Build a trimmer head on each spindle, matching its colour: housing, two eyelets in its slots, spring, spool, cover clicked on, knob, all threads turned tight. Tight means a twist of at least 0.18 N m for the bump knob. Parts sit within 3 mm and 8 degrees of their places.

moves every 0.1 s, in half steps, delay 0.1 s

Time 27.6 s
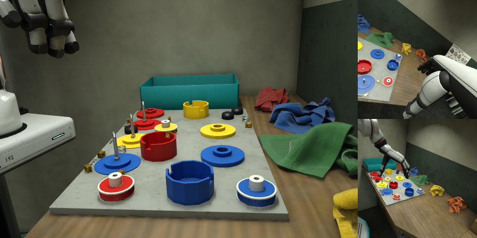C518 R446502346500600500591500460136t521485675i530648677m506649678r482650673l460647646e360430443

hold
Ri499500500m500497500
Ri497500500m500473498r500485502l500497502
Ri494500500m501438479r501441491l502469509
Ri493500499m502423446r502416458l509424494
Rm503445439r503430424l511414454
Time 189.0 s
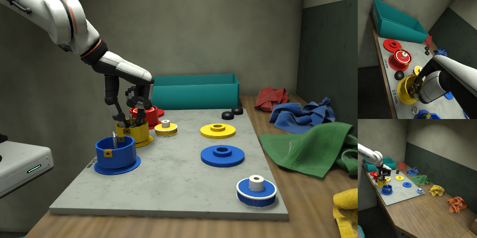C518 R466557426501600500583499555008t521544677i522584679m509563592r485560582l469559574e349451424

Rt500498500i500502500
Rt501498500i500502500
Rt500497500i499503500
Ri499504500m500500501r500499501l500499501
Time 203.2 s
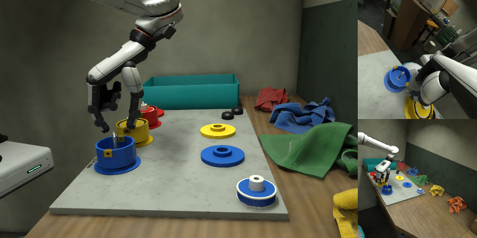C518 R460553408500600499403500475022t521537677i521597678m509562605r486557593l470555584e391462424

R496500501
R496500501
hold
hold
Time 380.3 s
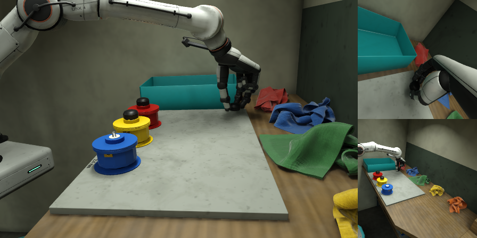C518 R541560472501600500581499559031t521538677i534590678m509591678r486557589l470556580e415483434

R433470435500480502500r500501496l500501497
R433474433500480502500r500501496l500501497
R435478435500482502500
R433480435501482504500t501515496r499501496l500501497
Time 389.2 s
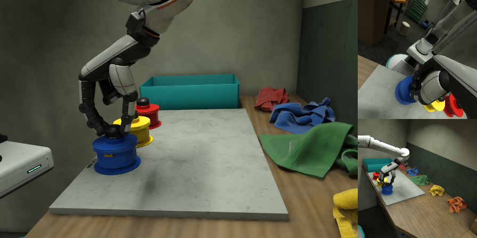C518 R461548392500600498412500547031t521538677i534590678m509591678r485561579l469560572e395466409

R498498500504578497500
R498498500504548497500t500498500i500502500m500501500
Rt500498500i500502500m500502500
R500498502502502498500t500496500i500504500m500504500
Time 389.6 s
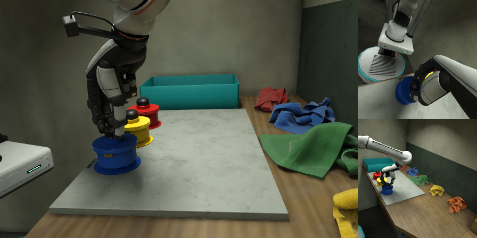C518 R461548392499600499442500582035t521536677i534592678m509593678r485561579l469560572e391465406

Rt500493500i500509500m500510500r501497504l501497504
R498498500t500495500m500508500r500498505l500498504
Rt501498500r500497509l500498506
Rr500500506l501499504
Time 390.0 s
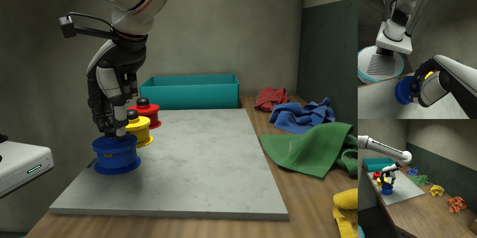C518 R461548392500600500443500582049t521530677i534600678m509602678r486559583l469558575e391464406

Rr500499504l502497505
R498498500500488500500r500500503l502498504
R498498500500454500500r500500503l501499504
R498498500500424500500r500500503
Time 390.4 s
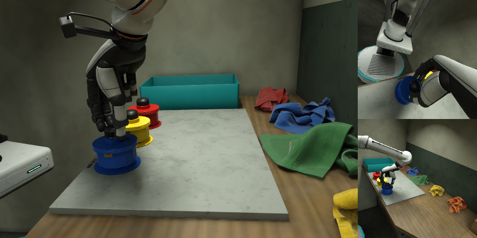C518 R461548392500600500440500580050t522530677i534602678m509603678r486558590l470555581e392465406

R498498500498408500500r500500503l500500502
R498500500498404500500r500499502
R498500500498396502500
R500498500498394502500
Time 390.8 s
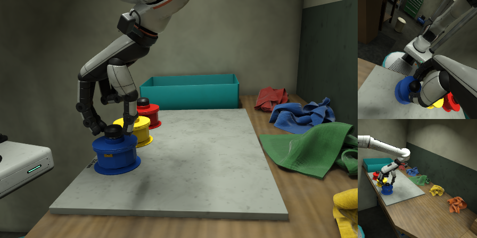C518 R461548392501600501404501527050t522530677i534602678m509603678r486558593l470555584e395466412

R500496500498392500500
R498498500496388501500
R498498500496390501500
R500496500498390500500
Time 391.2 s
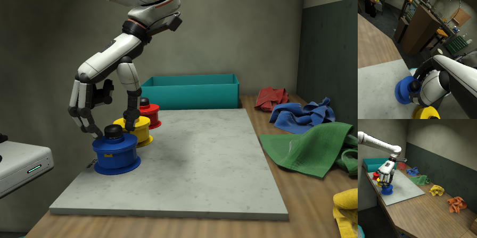C518 R461548392500600501415501448050t522530677i534602678m509603678r486557594l470555584e387460421

R500496500498392498500
R498496500498390498500
R496496501500392498500
R496496501500394498500
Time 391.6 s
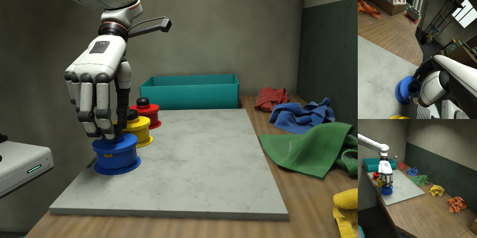C518 R462549392500600500481500402050t522530677i534602678m509603678r486557594l470555584e365452424

R496496501499402496500t500506500i500495500m500495500
R498498502499416496500t500507500m500494500
R498498500501426496500i500495500m500494500
R498498500501438496500t500506500i500495500m500494500
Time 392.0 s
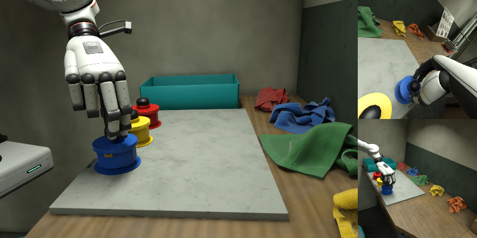C518 R462549392499600500551500414042t522535677i534598678m509599678r486557594l470555584e343451424

R498496498499466496500t499505500i500495500m500494500
Rt499501500i500495500m500494500
Rt499500499i500495500m500499499
Rt499505499i500499500m500497499l500501500
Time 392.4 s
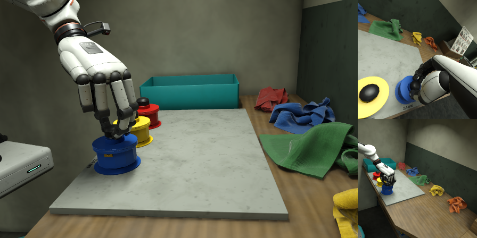C518 R462548392500600500574500433034t522538678i534593678m509594679r486557594l470555584e337451426

Rt500512498i499498499m500495498r500500498l500501499
Rt501515497i499496499m499493498r500500496l501501496
R498498500500522500500r500500496
R500498498500550500500i499495499r500500496l501501496
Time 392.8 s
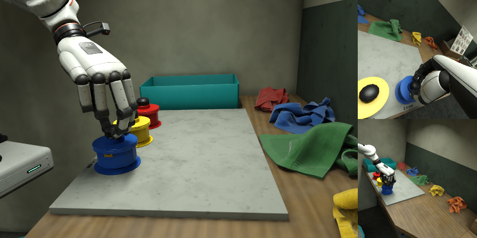C518 R461548392501600500572499431032t522539677i534592678m509593679r486557591l470556582e337451426

R500498498500566500500t500514496i499494498m500492497r500500496l501501496
R500498498500578500500t500516496i499493498r500501496
R500498498500592502500t500517496m500491497r500501496l500501497
R500498498500600502500r500501496l500501497
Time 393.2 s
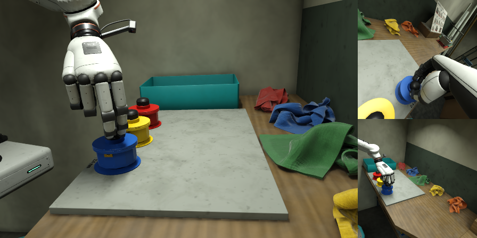C518 R461548392502600500517500402031t522539677i534591678m509593678r486558586l470557577e352451424

R500498498500606502500m500492497r500501496l500501497
R497498496501608504500r500501496l500501497
R497498496503612504500
R498498498503610504500r499502498l500501498
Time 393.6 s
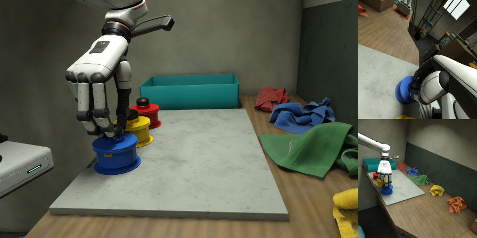C518 R462548392502600499439501420031t521539677i534591678m509592678r486559581l469559573e377456424

R496498499502610502500
R496498499502608502500
R496498499502608502500
R496498501504608501500
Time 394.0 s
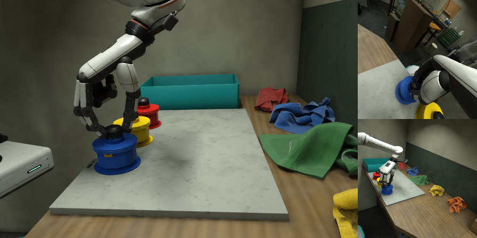C518 R461549392501600499402500480031t521539677i534591678m509592678r486560580l469559572e391462419

R496498501504606499500
R496498501504600499500t501512497i499496499m500495498
R496498501504598499500t500503500i500499500m500499500
R496496501504592497500t500499500i500501500m500501500
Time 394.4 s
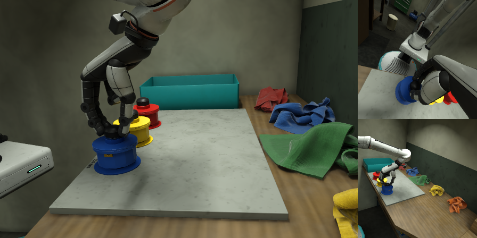C518 R461549392499600499417500556031t521539677i534591678m509593678r486560580l469559572e396466410

R496496501504562497500t500499500i500502500m500502500
Rt501499500i500503500m500502500
R500498500502474498500t501498500i500503500m500503500
R500498500502432498500t501495499i500506500m500506500r500499502l500499502
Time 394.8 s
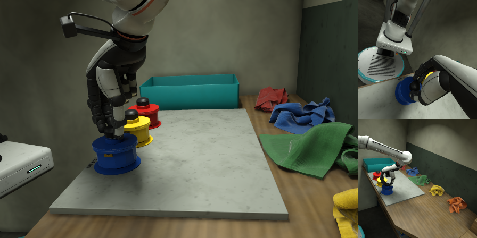C518 R461548392499600500440500580037t521536678i534593678m509595679r486560580l469559572e392465406

R500500502500412498500t500493499i500508500m500507499r501496505l501496504
R498500502500406500500t500495499r500498508l500499506
R498500502500400502500t500498500r500499506l501499504
R500500500498394500500r500500504l500501505
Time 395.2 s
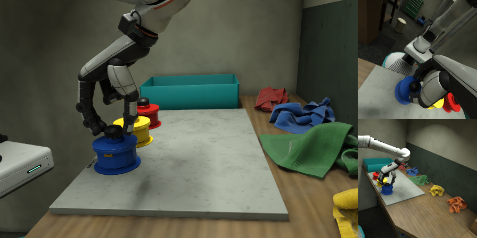C518 R461548392501600501401501517051t521530676i534602678m509602678r486557587l469557578e395466413

R500498500498390500500t500501500r500500503l501498506
R498496500498388500500r500500503
R498498500498388500500i499500500r500500503l501499504
R498498500498390500500r500500503
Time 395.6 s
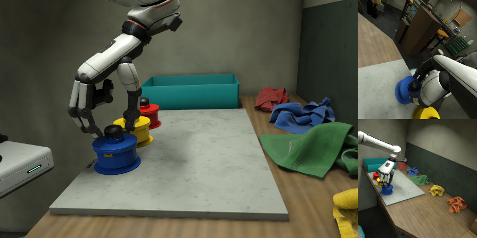C518 R461549392501600501416501446050t521530677i534602678m509602678r486557591l470555583e388461420

R500496500498390500500r500500503
R498496500498388498500
R498496500498390498500
R496498503500394498500
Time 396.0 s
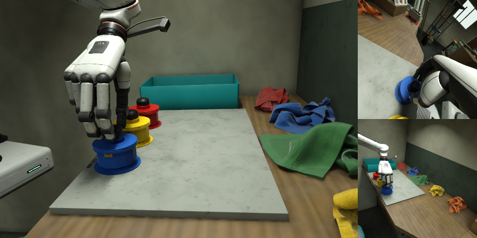C518 R462549392500600500483500401050t521530677i533602678m509602678r486557594l470556585e367453424

R496498503500400498500t500502500i500497500m500498500
R496498501499410496500t500505500i500495500m500495500
R498496500499422496500i500495500
R498498500502428498500t500504500i500495500m500495500
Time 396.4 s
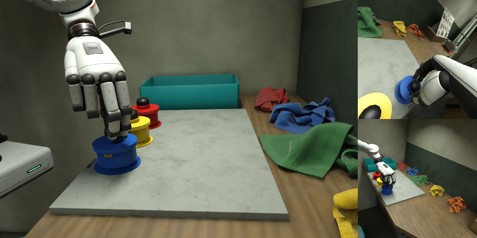C518 R462549392500600500558500418042t521534677i533598678m509598678r486557594l470556585e341451425

R498498500502452498500t500504500i500495500m500496500
Rt500504500i500495500m500496500
Rt500504500i500494500m500495500
R500498498500500498500t500499500i500499500m499500500
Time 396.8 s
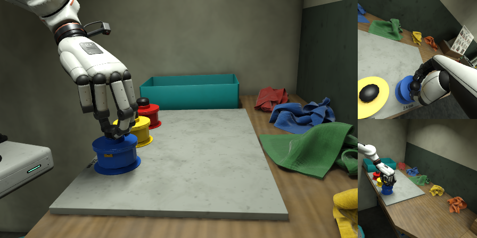C518 R461549392500600500574500433035t521538677i533593678m509595678r486557594l470556585e337451426

Rt500505499i500497499m500498499r500500499l500500499
R498498500500502500500t501511497i499496498m500496498r500500496l500500496
R498498500500524500500t501516496i499493498m500494498l501500496
R500498500500552500500r500500496l501501496
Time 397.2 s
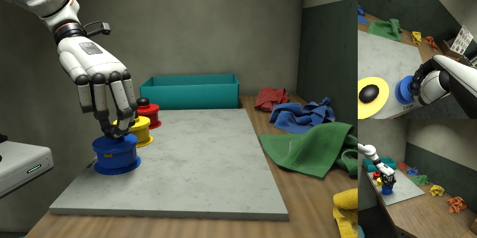C518 R461549392500600500572500430032t522539676i534592678m509594677r486557591l470556583e337451426

R500498498500568500500i499492498m499493498r500500496l501501496
R500498498500582500500r500500496
R500498498498592500500r500501496l501501497
R500498498498600502500r500501496l500501497
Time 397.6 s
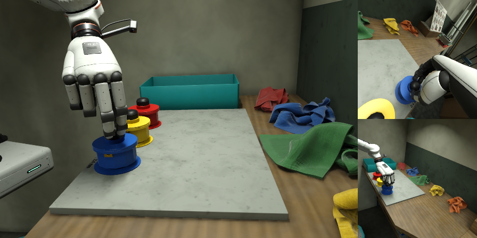C518 R461549392502600500516500401031t521539676i534591678m508592677r486557586l470557578e352451424

R500498498501606504500
R500498498503610504500r499501496l500501497
R498498498500612502500
R498498498500610502500r499501497l500501497
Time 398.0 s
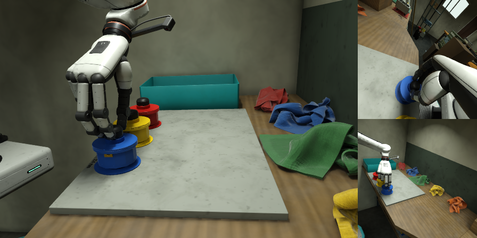C518 R462549392502600500446501416031t521539676i534591678m508592677r486558582l470558574e372454424

R498498498502608502500
R498498498504610501500r500502499l500501499
R496498499504610501500
R496498499502608502500
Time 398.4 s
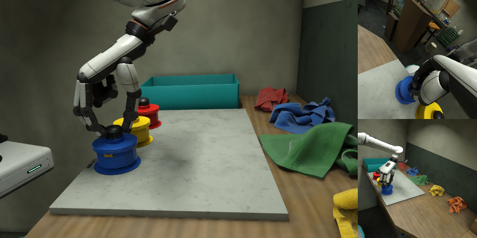C518 R461549392501600499400501494031t521539676i534591678m508592677r486560580l469559572e394464417

R496498501502602500500r499502499
R496498501504602499500t501509498i499496499m500497499r500501499
R496498501504594499500t500501500i500499500m500499500r500499500
R496498501504590497500t500499500i500501500m500501500
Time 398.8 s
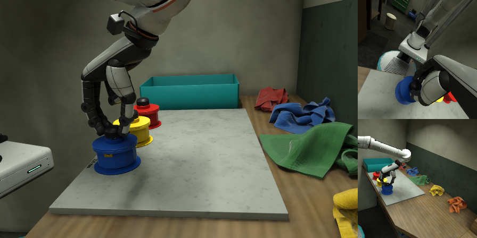C518 R461549392499600499424500565032t521538676i534591678m508592677r486560580l469560572e395466408

R498496500504556497500t500499500i500502500m500502500
R498496500504518497500t500499500i500503500m500503500
R498498500502470498500t501498500i500503500m500503500
R498498498502430498500t501493500i500509500m500507500r500499503l501498503
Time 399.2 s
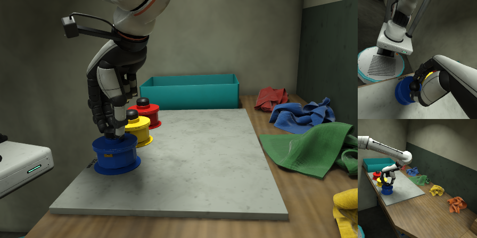C518 R461549392499600500439500580037t521536677i534594678m508595678r486559580l469560572e392465406

R500500500500412498500r500499505l500498503
R500500500500404500500t500497500m500505500r500499505l501497508
R498500502498398500500r500499509l500499505
R498500502498394500500
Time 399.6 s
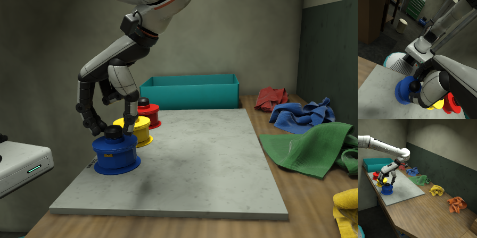C518 R461548392501600501403501524050t521530677i534602678m508602678r486558585l469556578e396466411

R498498500498390502500r500499506l500500502
R500498498498388502500m501500500r500500503l501500502
R500498500498388500500l501500502
R498496500498390498500l501500502
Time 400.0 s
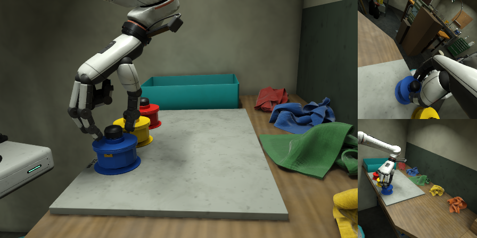C518 R461549392500600501417501445050t521530677i534602678m509602678r486557593l469556581e388461421

R498496500498390498500l500500502
R498496500498388498500
R498496502498390498500l500499502
R498498502500396498500
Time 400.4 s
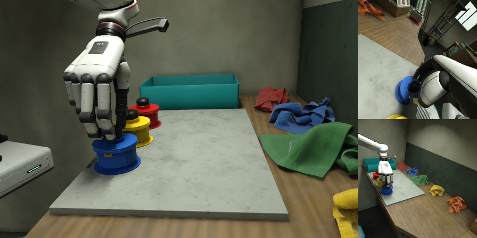C518 R462549392500600501486501401050t521531677i534602678m509602678r486557593l469556584e366453424

R498498500500402498500t500503500i500497500m500498500
R496498501499412496500t500505500i500495500m500495500
R496496501499424496500t500505500i500495500
R498498500502432498500t500504500i500495500m500495500
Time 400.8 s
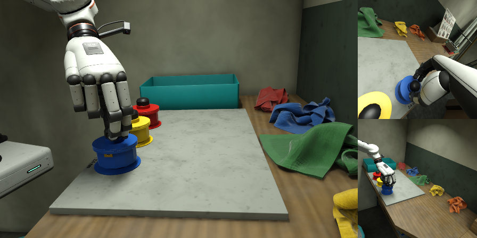C518 R461549392500600500553500415043t522534677i534599678m509599678r486557593l469555585e344451424

R498498498499456496500t500504500i500495500m500495500
R500496498499484496500t500504500i500495500m500495500
Rt500504500i500495500m500495500
Rt500499500i500498500m500501500
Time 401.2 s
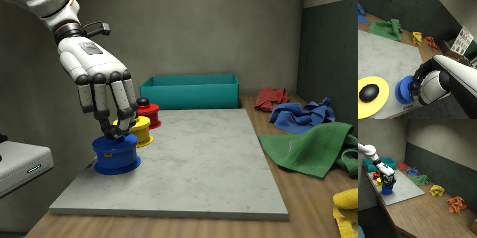C518 R462549392500600500574500433035t522537677i534593678m509594678r486557593l469555585e337451426

Rt500506499i500498499m500498499l501500499
Rt501512497i499496498m499496498r500500496l501501496
R498500500500514500500
R498500498500542500500i499495499m500495498r500500496l501501496
R500498498500564500500i499494499m500494498r500500496l501501496
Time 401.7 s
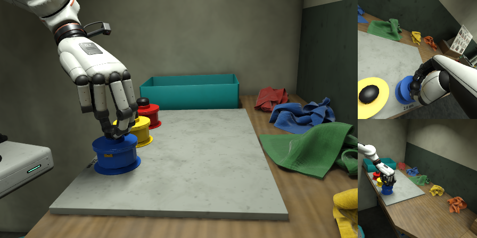C518 R461549392501600500568500427032t522539676i534592678m509593678r486557590l470556581e339451425

R500498498500576500500t500513497i499493499m500493498r500500496
R500498498500586502500t500515497i499492498r500501496l500501497
R500498498500596502500i499493498r499501496l500501497
R500500498500602502500r499501496l500501497
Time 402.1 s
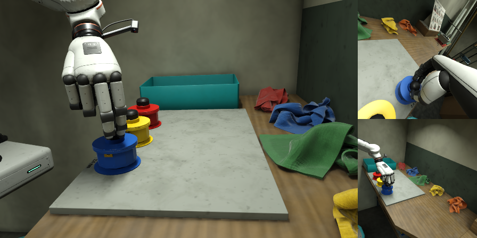C518 R462549392502600501522500402032t522539677i534592678m509593678r486557586l470557577e351451424

R498500498501608504500t502515496r499501496l500501497
R498500498501608504500
R498500498501610504500r500502498l500501498
R496500499503610504500
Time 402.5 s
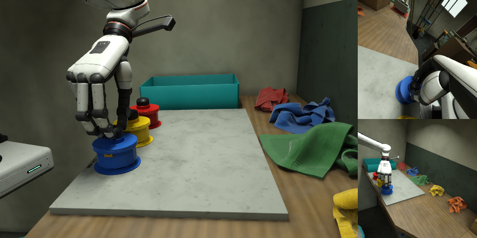C518 R462549392502600499437500422032t521539677i534591678m509593678r486558581l469559574e381457423

R496500499504612501500
R496500499504610501500r499502499
R496500501504608501500
R498500500504604499500
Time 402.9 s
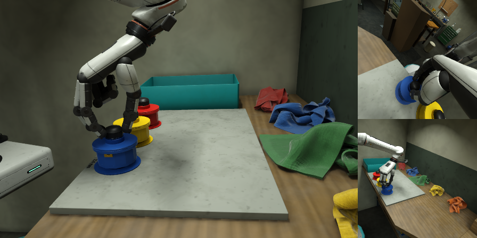C518 R461549392501600499401500486032t521539677i534591678m509593678r486560580l469560573e393464418

R496498501504602499500t501512497i499495499m500495498
R496498501504598499500t500504499i500498499m500498499
R498498500504592497500t500499500i500501500m500501500r500499500
R498498500504572497500t500499500
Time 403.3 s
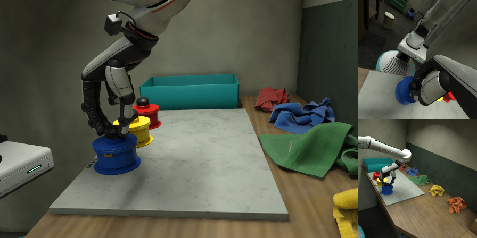C518 R461549392499600499419500559032t521538677i534591678m509593678r485561580l469560572e395466409

R498498500504536497500t500499500i500502500m500502500
R498498500501488496500t500498500i500503500m500503500r500501500
R498498500501444496500t501496500i500506500m500505500r500500501l500499501
R498498500502418498500t500494500i500508500m500507500r500498506l501497504
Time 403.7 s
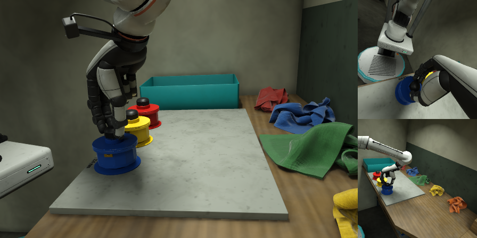C518 R461549392500600500438500578037t521536677i534594678m509595678r486560580l469560572e392465407

R500500500500406500500r500498505l502496506
R500500500498400502500t500498500r500498509l501498507
R500500500498394502500
R500500500498392500500r500499506l500500503
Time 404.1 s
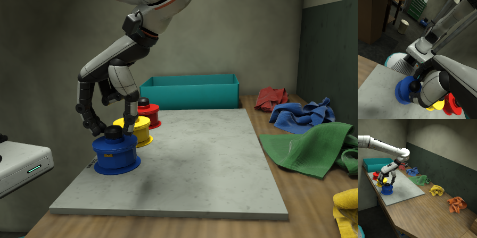C518 R461549392501600500402501522050t521530677i534601678m509602678r486558586l470556578e395466413

R498498500498388500500r500500503l501500502
R498496500498390502500r500500503l501500502
R498496500498390500500l501500503
R500498500498390500500
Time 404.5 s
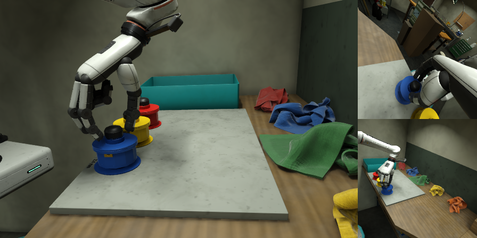C518 R461549392500600500418501443050t521531677i534601678m509602678r486557592l470556582e386459422

R498498500500388500500
R498498500500388498500
R496496503500394498500
R496496503500398498500t500501500i500501500
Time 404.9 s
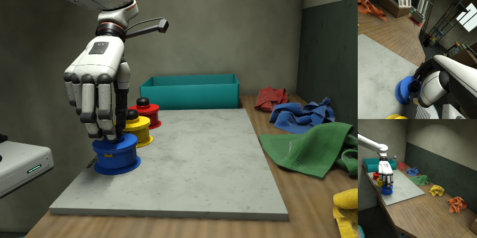C518 R462549392500600501488501401050t521531677i534601678m509602678r486557594l470556584e363452424

R498498500499408496500t500505500i500496500m500495500
R496498501499420496500
R496498501500426498500t500505500m500495500
R498498500502444498500t500504500i500496500m500495500
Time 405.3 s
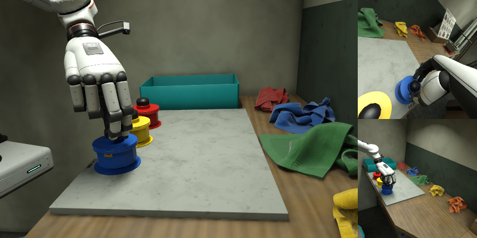C518 R462549392500600500554500416043t521534677i534599678m509598678r486557594l470556584e342451425

R500498498501474496500t500504500i500496500m500495500
Rt500504500i500496500m500495500
R498498498500500498500t500499500i500496500m499500500
Ri500496501m500501500
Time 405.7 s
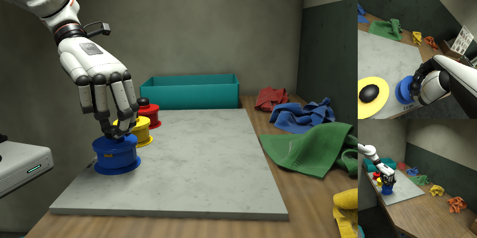C518 R462549392501600500574500432035t522537677i534594678m509593678r486557594l470556584e337451426

R498500500500516500500i500499500
R498500500500544500500t500507499i499499499m500496499r500500499l500500499
R500500498500564500500t500512498i499497498m500494498r500500496l500500496
R500500498500576500500t501515496i499494498m500492497l501500496
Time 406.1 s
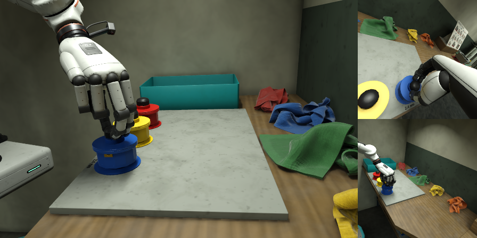C518 R461549392501600501558500418034t521538677i534593678m509594678r486557593l470556584e342451425

R500500498500590502500t501515496m500492497r500500496l501501496
R500500498498598502500i499494499r500500496l501501496
R500498498499604504500r500500496
R500498498501608504500r500501496l500501497
